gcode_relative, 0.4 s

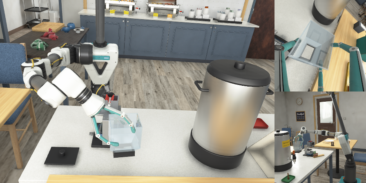R 802 91 168, 9 69 -71, 100 -4 9, 106, tips 0 -82 198, 40 26 199, -41 26 200. Base. Camera 1494 -2 700, -88 17 -45, 15 99 8

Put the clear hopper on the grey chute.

G91 G1 X-24.1 Y-19.5 Z87.9 A0.1 B-0.1 C-2.3 S91.5
